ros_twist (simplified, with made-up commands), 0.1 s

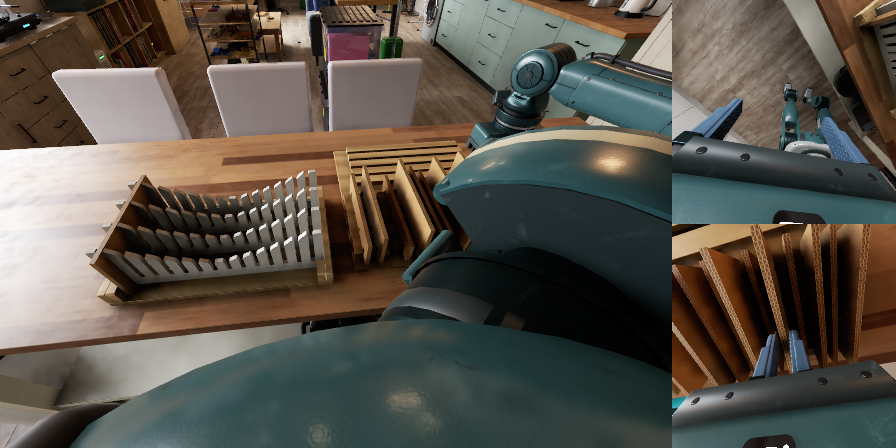R 164 -570 114, 0 -1 -100, -63 -78 0, 17. L 318 243 294, 0 0 -100, 0 -100 0, 110. Base. Head -46 49. Camera 84 -56 465, 46 -47 -75, -72 -70 0

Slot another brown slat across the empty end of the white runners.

right_twist: {linear: {x: 0.000, y: -0.005, z: -0.031}, angular: {x: 0.00, y: 0.00, z: 0.00}}
right_gripper: {position: 0.017}
left_twist: {linear: {x: 0.000, y: 0.000, z: 0.000}, angular: {x: 0.00, y: 0.00, z: 0.00}}
left_gripper: {position: 0.110}
cmd_vel: {linear: {x: 0.000, y: 0.000}, angular: {z: 0.00}}
head: {pan: 0.00, tilt: 0.00}
